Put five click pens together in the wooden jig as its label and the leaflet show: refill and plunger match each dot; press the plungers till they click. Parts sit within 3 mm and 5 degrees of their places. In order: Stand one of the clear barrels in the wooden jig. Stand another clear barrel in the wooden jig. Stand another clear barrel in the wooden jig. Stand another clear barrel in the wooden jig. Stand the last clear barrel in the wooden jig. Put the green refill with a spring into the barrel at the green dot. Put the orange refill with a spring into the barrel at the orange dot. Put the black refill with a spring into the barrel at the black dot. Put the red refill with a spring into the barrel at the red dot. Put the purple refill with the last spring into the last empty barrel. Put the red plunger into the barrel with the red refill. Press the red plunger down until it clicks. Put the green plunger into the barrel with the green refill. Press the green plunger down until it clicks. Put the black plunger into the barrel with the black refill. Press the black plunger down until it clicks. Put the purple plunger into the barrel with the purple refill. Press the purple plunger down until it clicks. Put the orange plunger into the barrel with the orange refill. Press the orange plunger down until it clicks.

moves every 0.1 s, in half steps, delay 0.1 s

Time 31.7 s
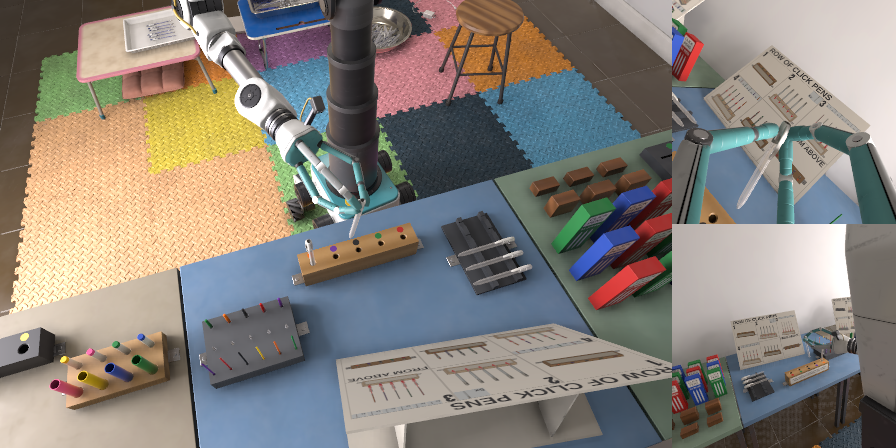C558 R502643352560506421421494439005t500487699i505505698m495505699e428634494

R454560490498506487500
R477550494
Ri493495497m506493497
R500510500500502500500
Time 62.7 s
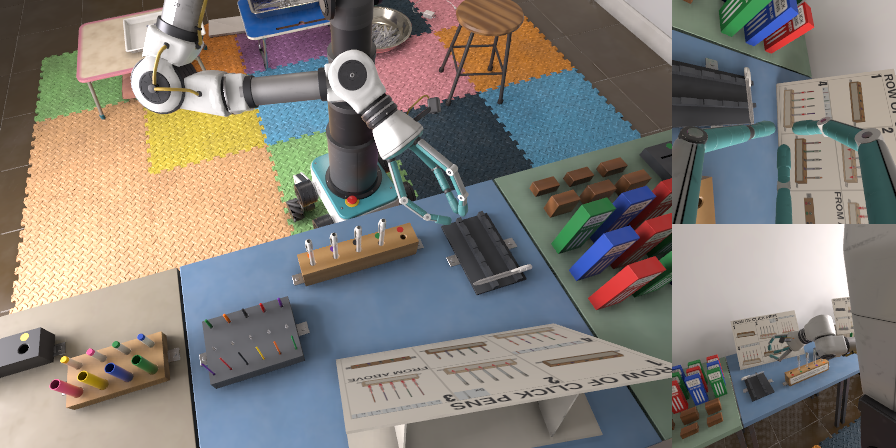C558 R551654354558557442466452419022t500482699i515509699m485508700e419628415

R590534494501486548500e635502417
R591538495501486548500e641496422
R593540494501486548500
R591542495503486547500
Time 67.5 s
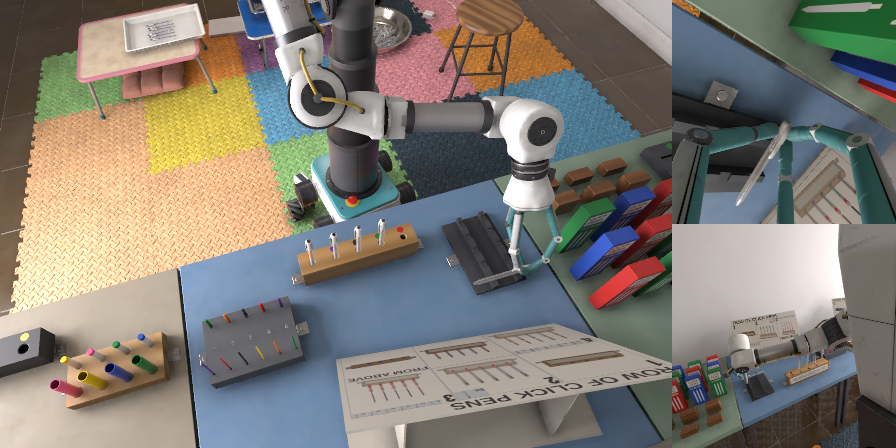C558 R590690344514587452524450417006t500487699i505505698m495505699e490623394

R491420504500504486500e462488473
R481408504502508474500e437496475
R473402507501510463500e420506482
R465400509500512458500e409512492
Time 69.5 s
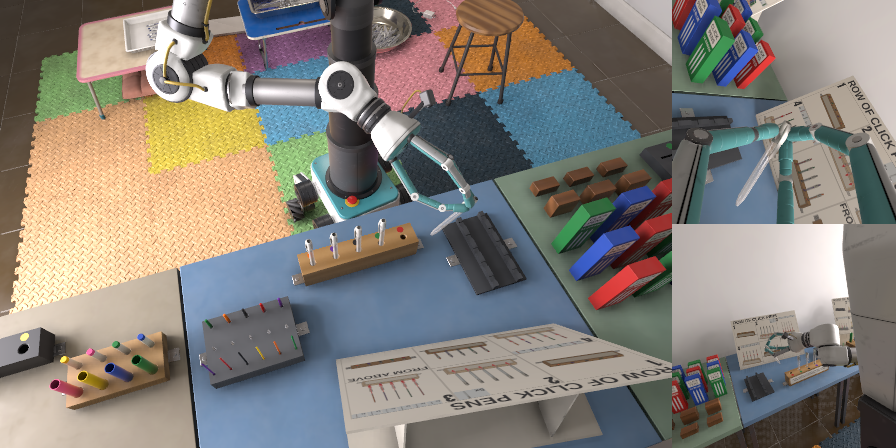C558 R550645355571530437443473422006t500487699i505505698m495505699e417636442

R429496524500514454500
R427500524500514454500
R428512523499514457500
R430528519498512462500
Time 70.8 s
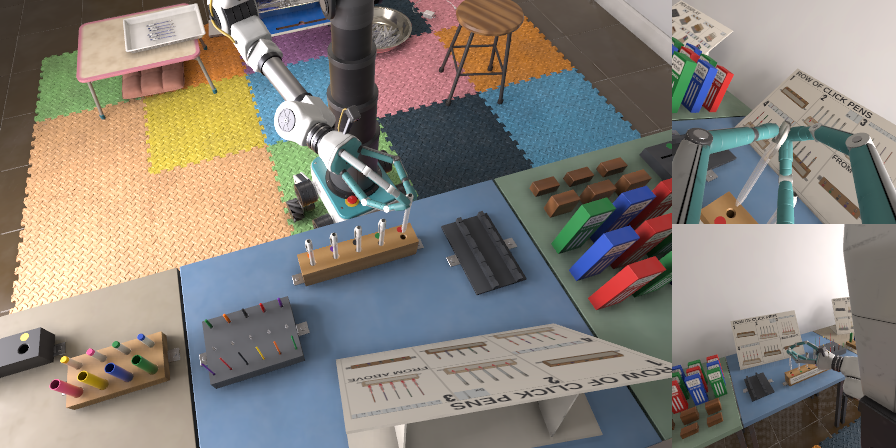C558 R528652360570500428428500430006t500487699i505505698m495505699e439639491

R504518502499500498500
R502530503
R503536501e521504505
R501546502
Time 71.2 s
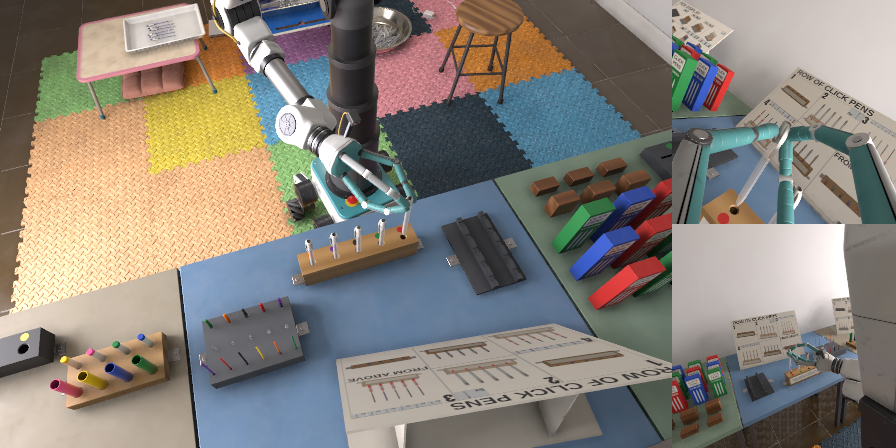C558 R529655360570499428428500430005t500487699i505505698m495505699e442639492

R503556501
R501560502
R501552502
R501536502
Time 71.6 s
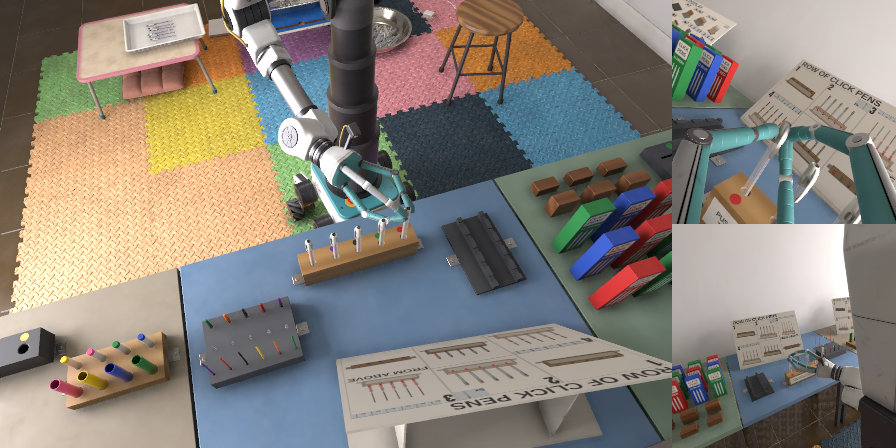C558 R529663360570499428428500430005t500487699i505505698m495505699e446640492

hold
hold
hold
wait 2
R503504501
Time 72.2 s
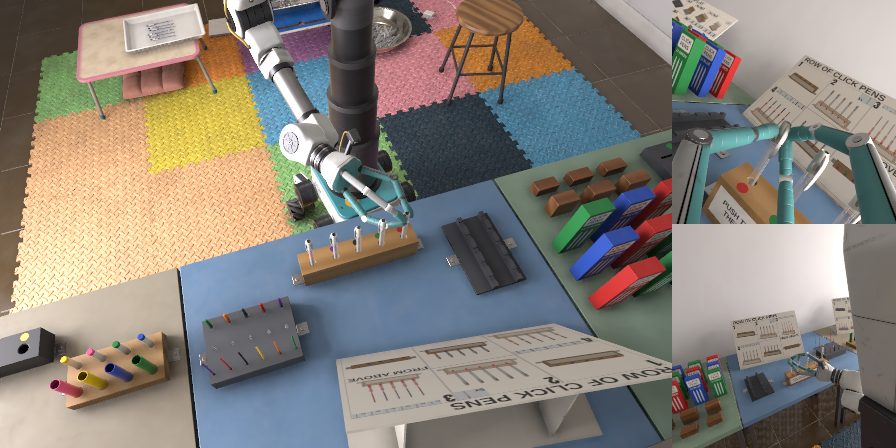C558 R529666360570499428428500430005t500487699i505505698m495505699e448641492

R502504499
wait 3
Rt500506498i495495498m506495498
Rt500502499i498498499m502498499
Rt500499500i501500500m499500500
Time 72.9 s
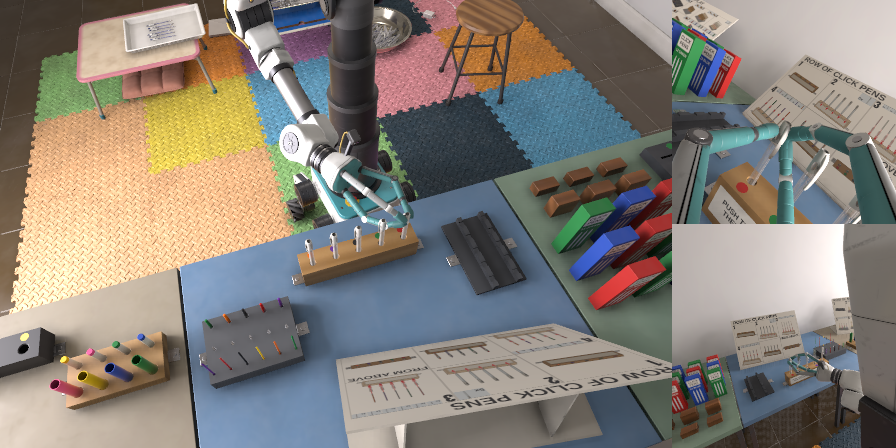C558 R529666360570499428428500430006t500487699i505505698m495505699e448641492

Rt500499500i501501500m499501500
Rt500499500i502501500m498501500
Rt500498500i502501500m498501500
Rt500496500i504502500m496502500
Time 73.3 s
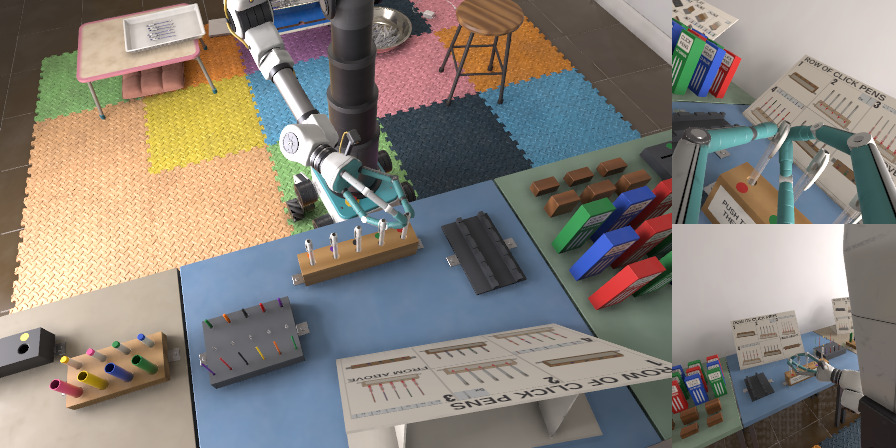C558 R529666360570499428428500430010t500485699i507507699m493507699e448641492

Rt500497500i505502500m495502500
Rt500500499i505502500m495502500
Rt500501500i504501501m496501501
Ri503500501
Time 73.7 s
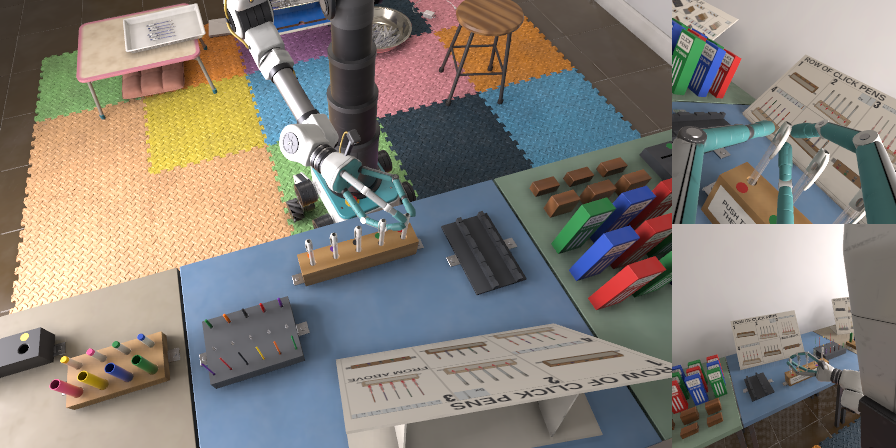C558 R529666360570499428428500430020t500482699i512509699m487509699e448641492

hold
hold
Ri501500500
hold
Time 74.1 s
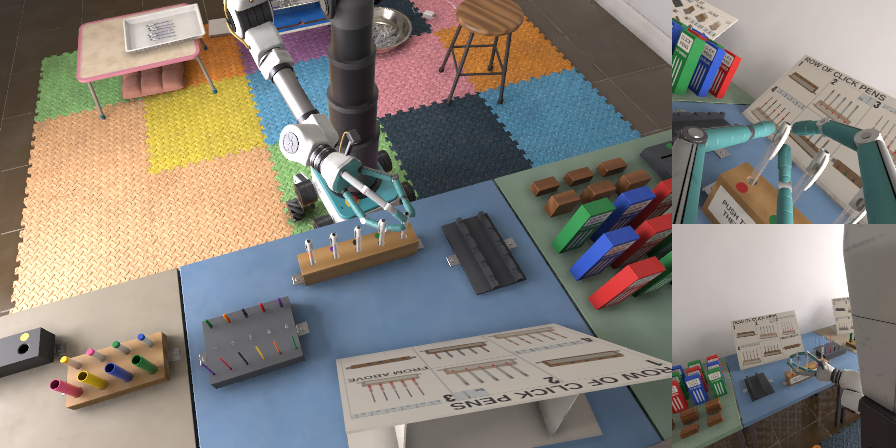C558 R529666360570499428428500430022t500482699i514509699m486509700e448641492

R498502504
R485494517m499499500
R471480532499500503500
R470452538499496513500
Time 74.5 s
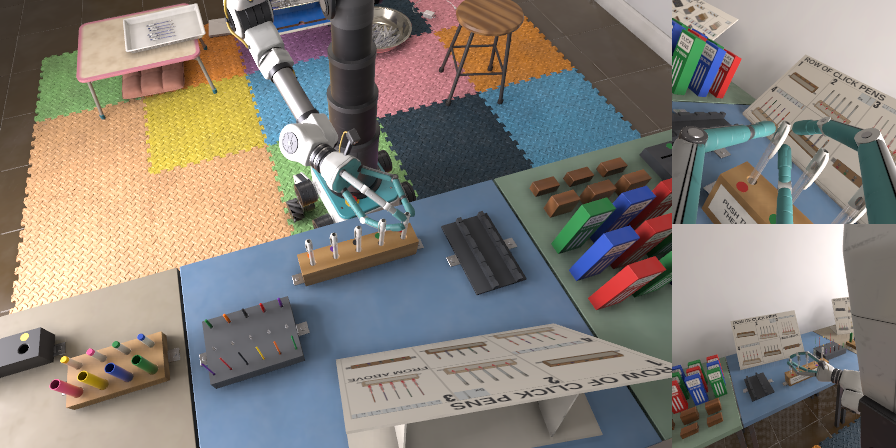C558 R528665361570499428428500430022t500482699i515509699m485509700e446639494

R479428534499494523500t500503500i498499500m503499500
R494414519498490533500t500503499i496498499m505498498
R505414507499490537500t500501500i499500500m501500500
R510424490500488539500t500501500i499499500m502499500
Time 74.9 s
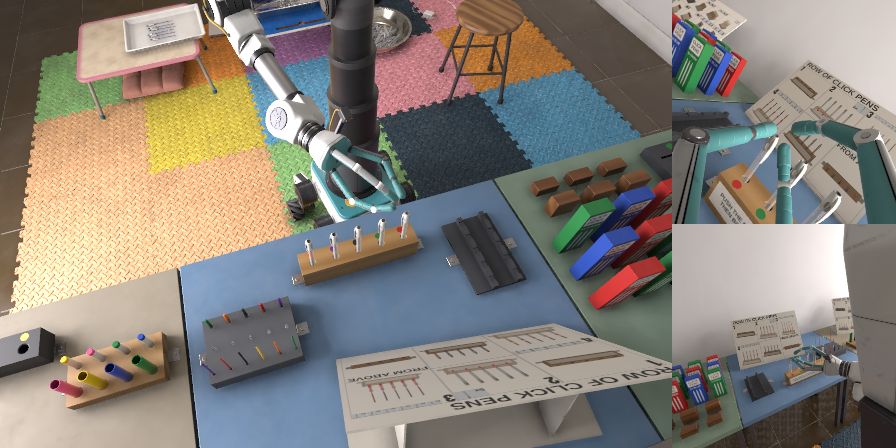C558 R524654366572509431432490428016t500485699i512507699m488507699e425633491

R514438478498488540500t500505499i494496498m506496498
R512450468500488542500t500499500i500499500m500499500e341422262
R509460457499486547500t500499501i501501501m498501501e374402244
R506468449500480553500e401374233
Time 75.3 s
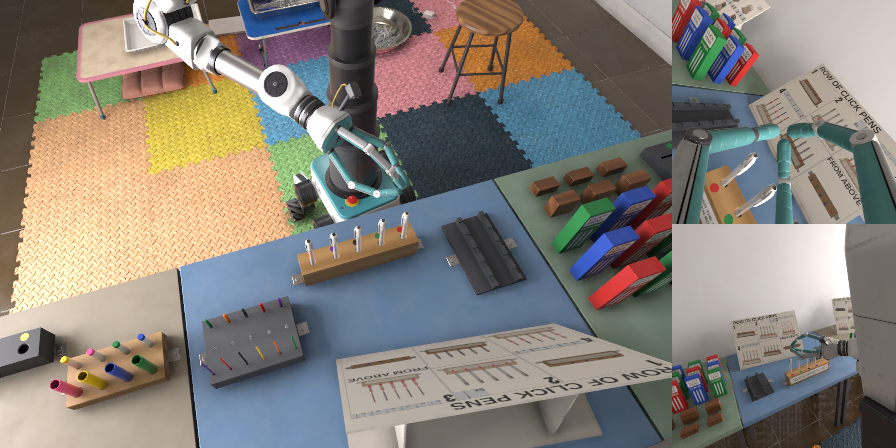C558 R526644363572525436441475423012t500486699i510506699m490505699e399623456

R494480441498472557500e422340243
R480488439496464558500
R464496437495458557500
R452498438496454551500
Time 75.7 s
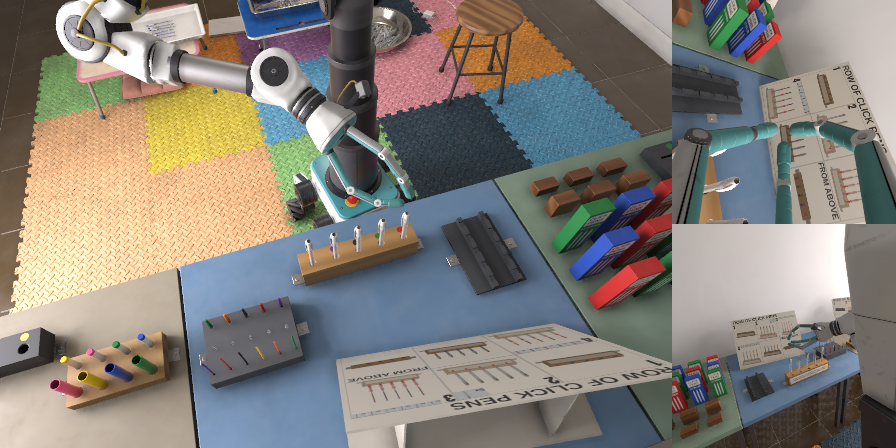C558 R525642354571547447465458416015t500486700i512507700m488507700e388598417

R448500439497454548500e475332408
R445502441497454546500e487368439
R447504444498452543500
R449504448498450543500
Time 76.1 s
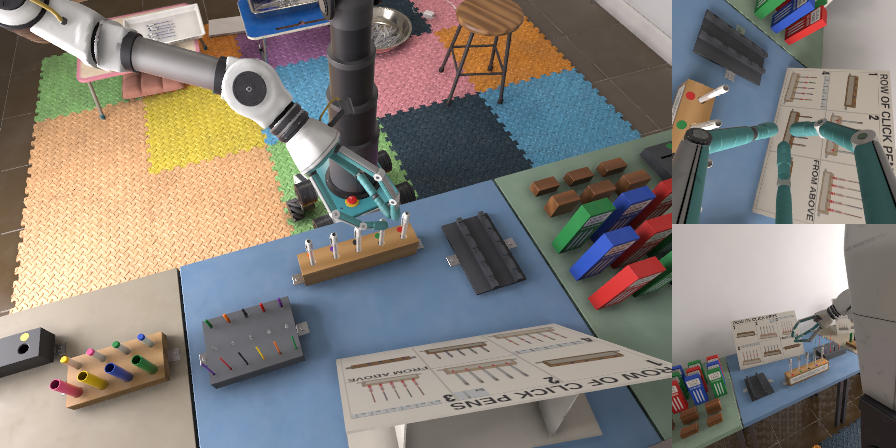C558 R516644344567565464501451413015t500486700i512507700m488507700e386577404

R453504450498450543500
R454504451499448544500
R456506450499446547500
R456506450499446547500
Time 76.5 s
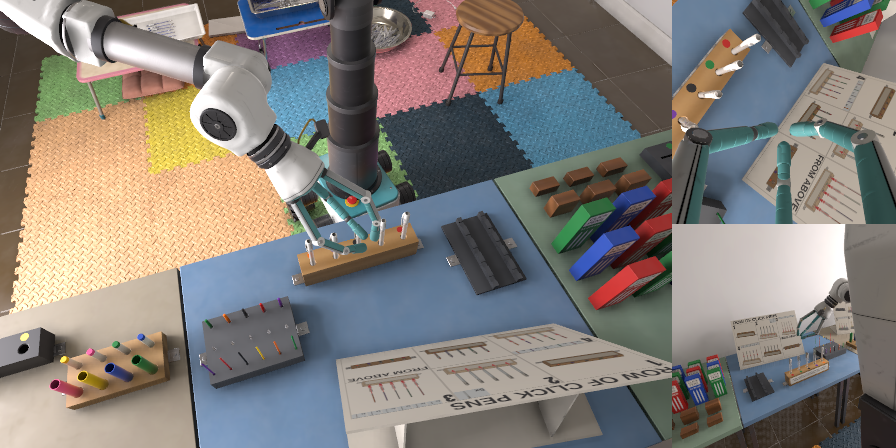C558 R506646335557580480537454419015t500486700i512507700m488507700e390573397

R458506449499446547500
R455506449497448546500
R455506449497448546500
R455508449496448547500
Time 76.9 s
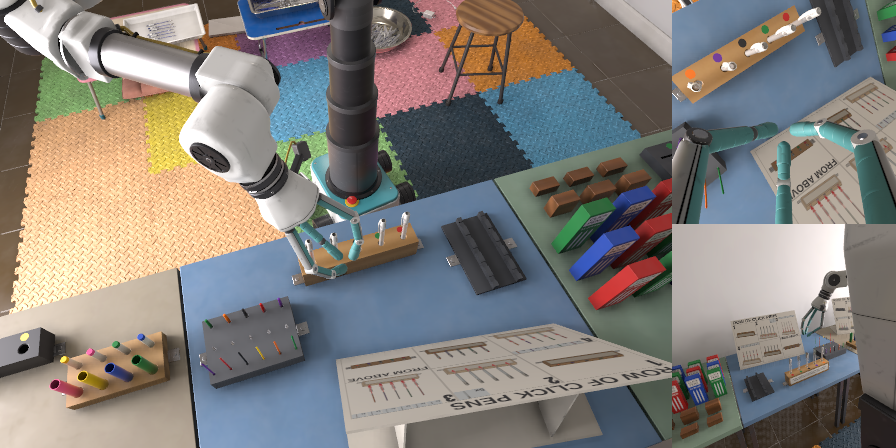C558 R498648327538592494570467437015t500486700i512507700m488507700e400576388

R454512447496448547500
R451520444497450546500
R447532441497458538500
R447546444497466531500
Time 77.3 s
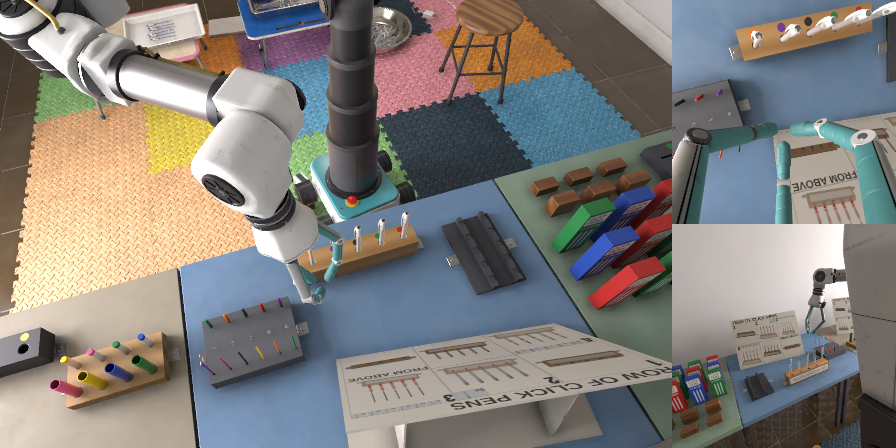C558 R489650319517599500590484458015t500486700i512507700m488507700e408578381

R449554448496476522500
R453556452496484515500
R465544466497490509500
R480528482
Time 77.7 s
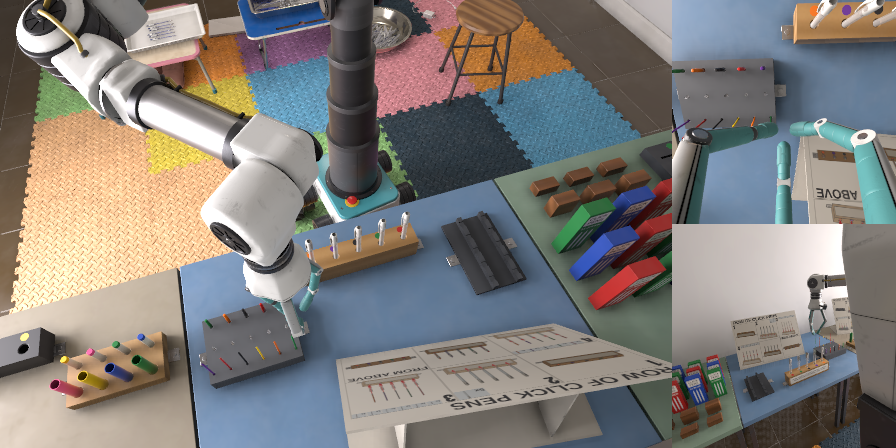C558 R478659309502600501597499475015t500486700i512507700m488507700e416581377

hold
R498502501
hold
hold
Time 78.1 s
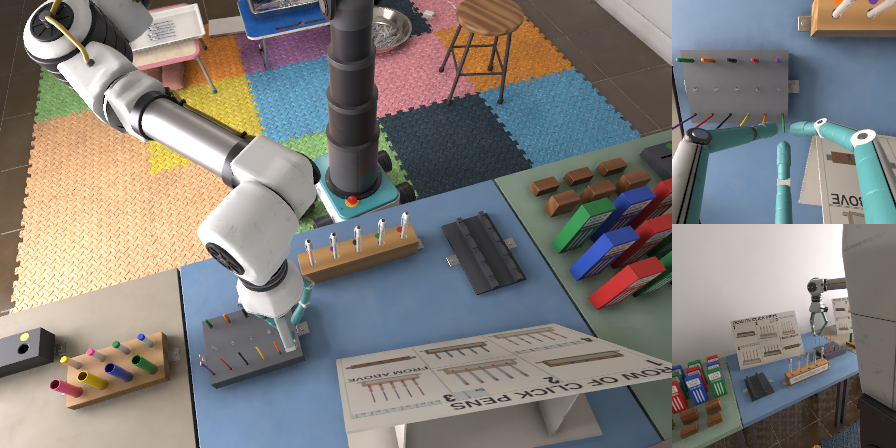C558 R477661307500600500597500477015t500486700i512507700m488507700e416582377

hold
hold
hold
R501498504
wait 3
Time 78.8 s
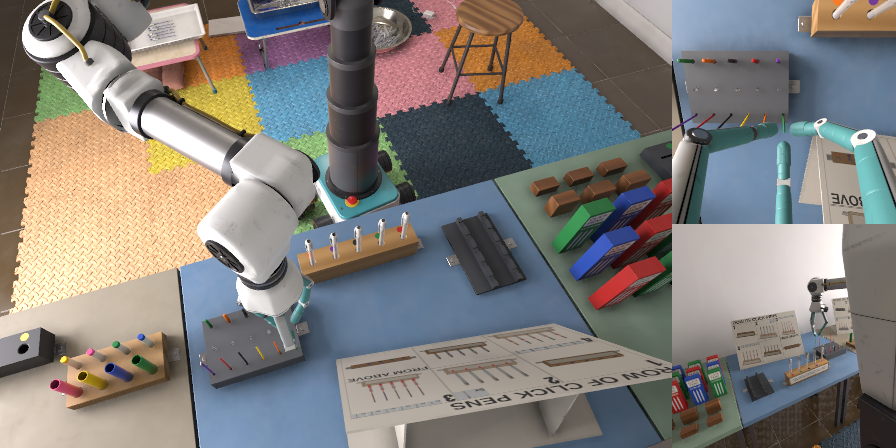C558 R477661307500600500597500477015t500486700i512507700m488507700e416582377

R501502502
R502516496
R504530492
R504538492
R504536495
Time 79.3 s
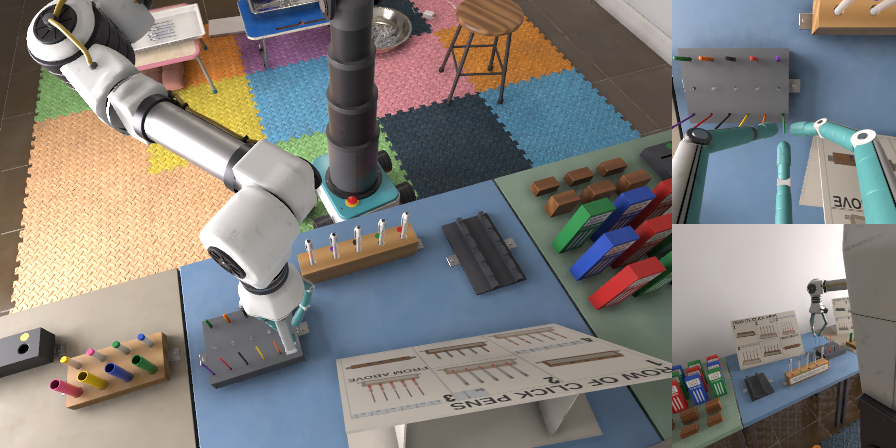C558 R477665306500600500597500477015t500486700i512507700m488507700e418583377

R502532499
R501528502
R499520503
hold
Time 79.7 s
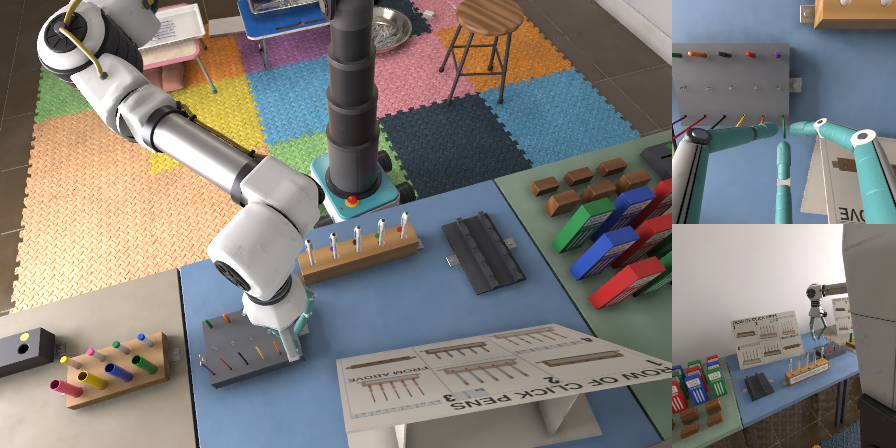C558 R477669306500600500597500477015t500486700i512507700m488507700e419585377

hold
Rt500504500i497498500m503499500
Rt500506500i496497500m505497500
Rt500506500i495497500
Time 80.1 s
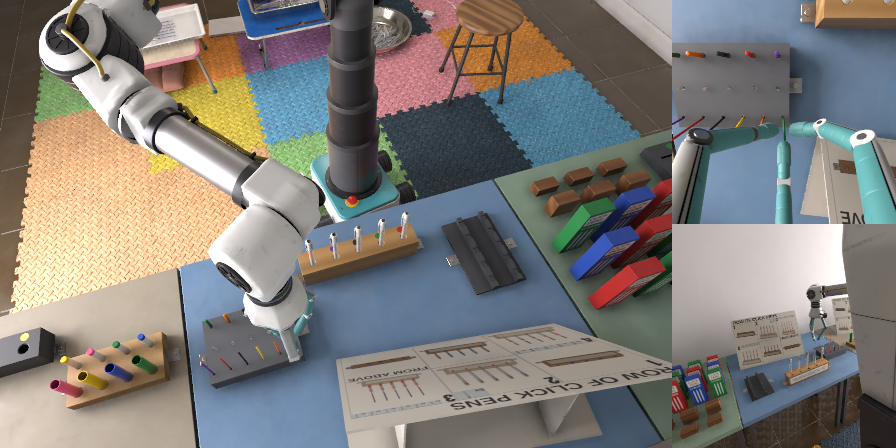C558 R477670306500600500597500477008t500490700i509506700m491505700e419585377

Rt500506500i495497500m505497500
Rt500506500i495497500m505497500
Rt500502499i498499499m501499499
Rt500502498i497498498m503498498
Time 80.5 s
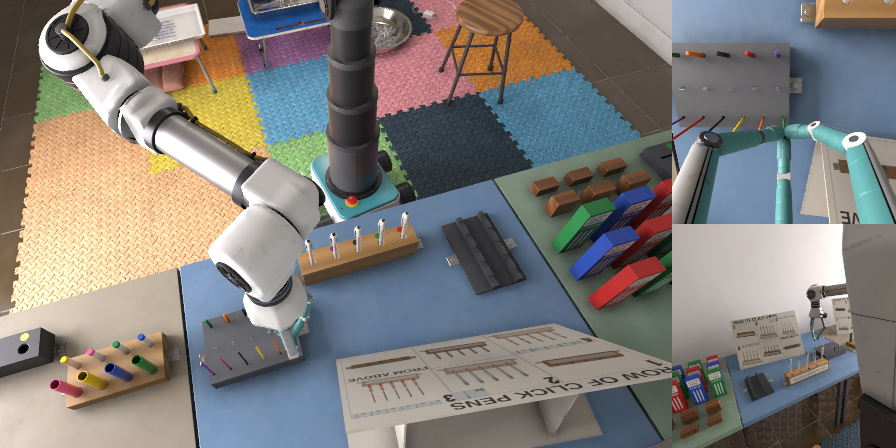C558 R477670306500600500597500477000t500494700i506504700m494503700e419585377

hold
hold
Rm503499499
hold
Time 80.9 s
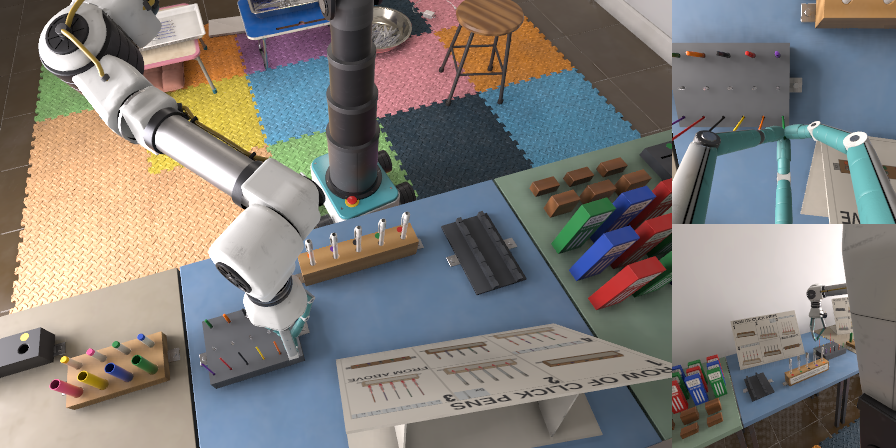C558 R477670306500600500597500477000t500494699i506503699m494503699e419585377

hold
R501478502e495480493
R501456502
R499432503
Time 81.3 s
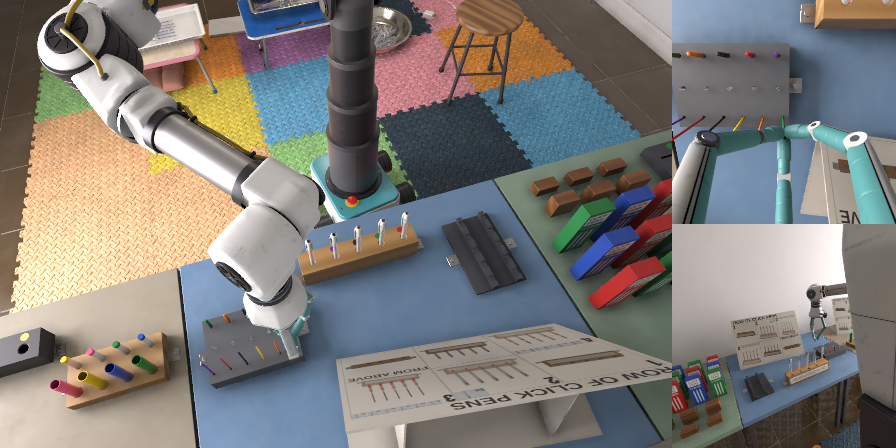C558 R477667305500600500597500477000t500494699i506503699m494504699e418584376

R498426508
R492434520
R485448535
R478470549
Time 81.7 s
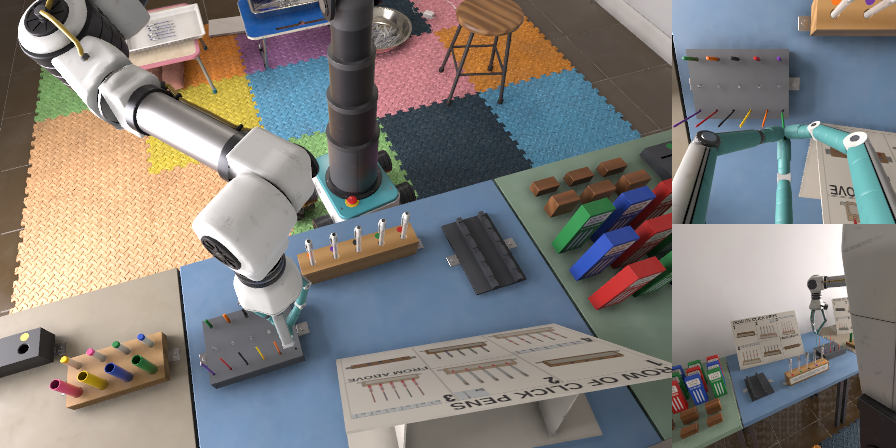C558 R476656308500600500597499477000t500494699i506503699m494504699e414579377

R474486554
R481496542
hold
hold
